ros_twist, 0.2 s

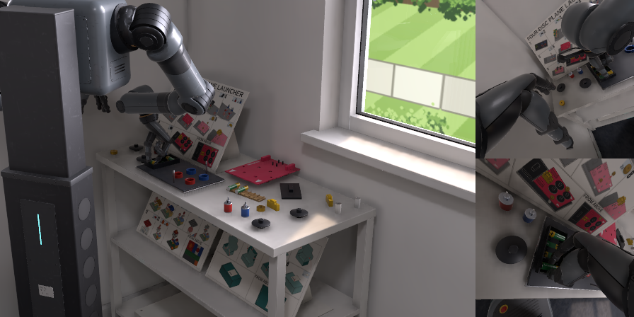R 452 -27 37, -36 19 -91, 52 -77 -36, 1, tips 17 34 123, 24 58 125, 6 45 64, -14 43 56. L 418 180 194, 0 0 -100, -94 34 0, 96, tips 17 13 122, 29 -106 123, 6 -107 125, -18 -107 121. Base. Camera -1542 -1036 849, 89 31 -34, 33 -94 0

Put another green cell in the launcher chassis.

right_twist: {linear: {x: 0.000, y: 0.000, z: 0.000}, angular: {x: 0.00, y: 0.00, z: 0.00}}
right_gripper: {position: 0.002}
right_thumb: {thumb_x: -0.006, thumb_y: -0.016, thumb_z: 0.005}
right_index: {index_x: 0.000, index_y: 0.020, index_z: 0.005}
right_middle: {middle_x: 0.000, middle_y: 0.000, middle_z: 0.000}
right_ring: {ring_x: 0.000, ring_y: 0.000, ring_z: 0.000}
left_twist: {linear: {x: 0.000, y: 0.000, z: 0.000}, angular: {x: 0.00, y: 0.00, z: 0.00}}
left_gripper: {position: 0.096}
left_thumb: {thumb_x: 0.000, thumb_y: 0.000, thumb_z: 0.000}
left_index: {index_x: 0.000, index_y: 0.000, index_z: 0.000}
left_middle: {middle_x: 0.000, middle_y: 0.000, middle_z: 0.000}
left_ring: {ring_x: 0.000, ring_y: 0.000, ring_z: 0.000}
cmd_vel: {linear: {x: 0.000, y: 0.000}, angular: {z: 0.00}}
